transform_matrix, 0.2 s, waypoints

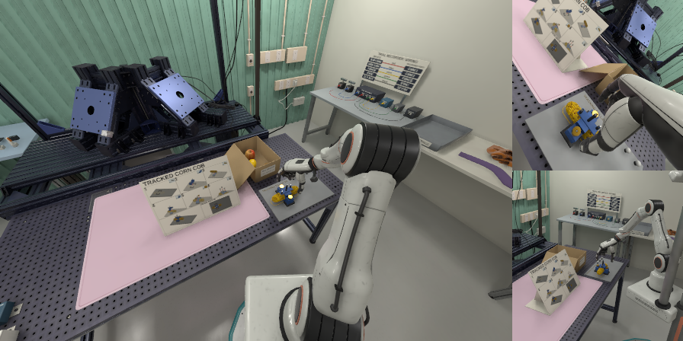R 624 -40 138, 0 7 -100, 61 79 6, 74, tips 21 0 177, 22 128 178, 9 62 106, -14 57 93, -30 55 85. Base. Camera 23 154 848, 71 -2 -70, -3 -100 0
matrix: -0.789 0.614 0.000 0.624 0.612 0.787 0.072 -0.040 0.044 0.057 -0.997 0.138; gripper: 0.074; thumb: 0.021 0.000 0.177; index: 0.022 0.128 0.178; middle: 0.009 0.062 0.106; ring: -0.014 0.057 0.093; little: -0.030 0.055 0.085
base: 0.000 0.000 0.000

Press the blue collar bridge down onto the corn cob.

matrix: -0.872 0.489 -0.004 0.620 0.487 0.869 0.084 -0.041 0.045 0.071 -0.996 0.141; gripper: 0.068; thumb: 0.021 0.003 0.177; index: 0.022 0.122 0.178; middle: 0.009 0.062 0.105
